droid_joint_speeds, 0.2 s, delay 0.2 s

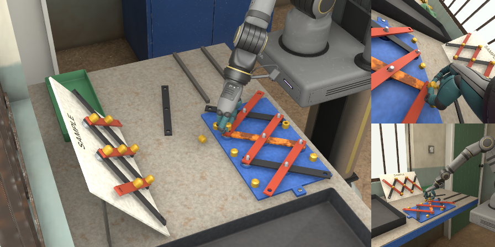R joints -11 22 23 114 -34 10 27, 453 266 32, 0 0 -100, 83 56 0, 4, tips 14 27 90, 15 51 92, 5 37 53. Torso joints 477. Base. Camera 907 1035 830, -31 -68 -66, -92 40 2

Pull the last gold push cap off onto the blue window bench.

[0.40, 0.41, 0.24, -0.45, 0.09, 0.14, -0.50, 1.00, -0.003, -0.018, 0.010, -0.005, 0.012, 0.010, 0.000, 0.000, 0.000, 0.000, 0.000, 0.000, 0.00]
